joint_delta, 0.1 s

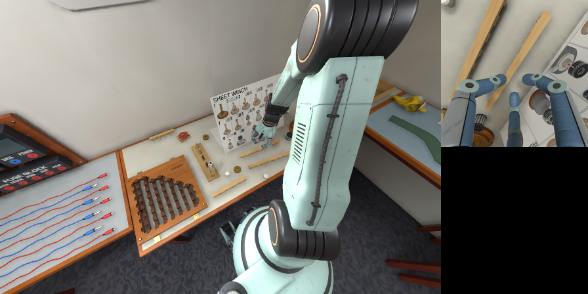R joints 33 23 123 11 28 -39, 322 -223 65, 1 1 -100, 100 -7 1, 31, tips 0 -24 146, 20 12 147, -20 11 147. Torso joints 276. Base. Camera 34 175 693, 48 -27 -83, -48 -88 0

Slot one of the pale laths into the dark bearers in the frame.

R505517496497486506500t500500500i500500500m501500500 B500500500
